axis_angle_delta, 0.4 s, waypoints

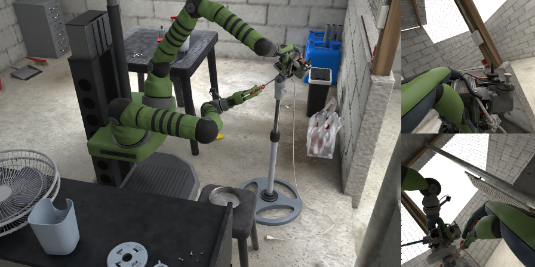R 590 136 864, 67 72 20, 62 -69 37, 8, tips 7 35 146, 21 46 139, 7 69 144. L 744 260 939, 29 38 -88, -45 -76 -47, 83, tips 14 8 143, 23 -95 143, 5 -86 143. Camera 788 -1491 1712, -23 79 -56, 96 26 -3

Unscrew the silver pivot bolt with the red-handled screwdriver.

right position: 0.1 0.3 0.0; rotation: -0.62 -0.67 0.39 0.1; gripper: 0.0; thumb: 0.4 2.5 -0.4; index: 0.1 0.3 0.1; middle: -0.2 -2.7 -1.3
left position: -0.1 -0.1 0.4; rotation: -0.53 0.84 0.12 0.1; gripper: 6.8; thumb: 0.2 -3.4 0.1; index: -0.1 1.3 0.2; middle: 0.1 1.9 -0.6
